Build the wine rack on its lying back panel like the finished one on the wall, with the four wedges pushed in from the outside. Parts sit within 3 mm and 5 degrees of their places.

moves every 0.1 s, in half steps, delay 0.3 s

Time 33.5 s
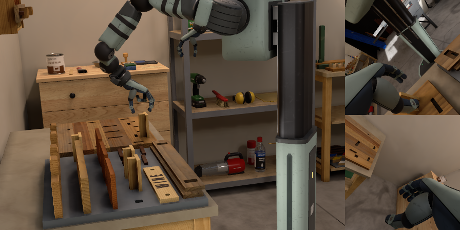C513 R513565826500600500404500529050t513508605i518571606m503571605r490572602e604503821 L465597695503600497403502477048t513491604i520431606m505430605r492466554e474499687

L503500391
L503500389500502500500
L501500389
L501502391500500500500
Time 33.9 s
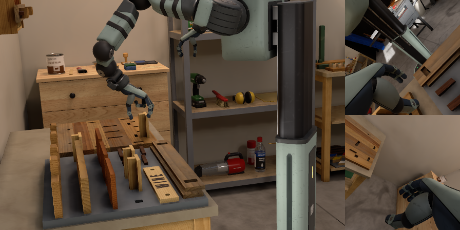C513 R513566826500600500404500529050t513508605i518571606m503571605r490572602e604503821 L465598674502600497403501476048t513491604i520431606m505430605r492466555e473498683

L503502391502500502500
L503500391
L501500391
L501500391
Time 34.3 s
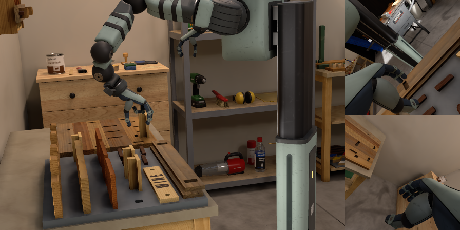C513 R513566826500600500404500529050t513508605i518571606m503571605r490572602e604503821 L466598647502600498403502477048t513491604i520431606m505430605r492466555e467502670

L502500393
L503500391500500502500
L500500393502502502500
L502500395
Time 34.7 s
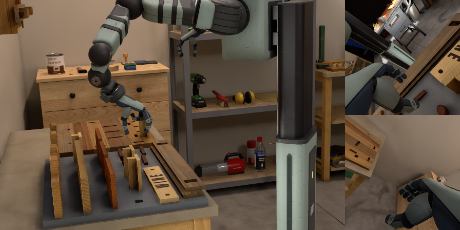C513 R513565826500600500404500529050t513508605i518571606m503571605r490572602e604503821 L466598623502600498403501477048t513491604i520431606m505430605r492466555e465506654

L502500393
L502502395500500502500
L501508415
L500516439
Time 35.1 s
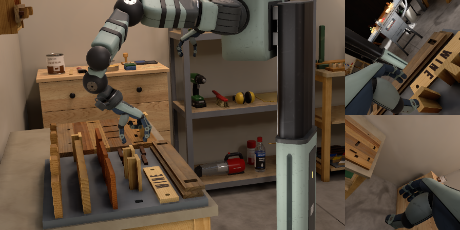C513 R513565826500600500404500529050t513508605i518571606m503571605r490572602e604503821 L466598603501600499402501478048t513491604i520431606m505430605r492466555e466509639

L500512468
L501502490500500502500
hold
hold
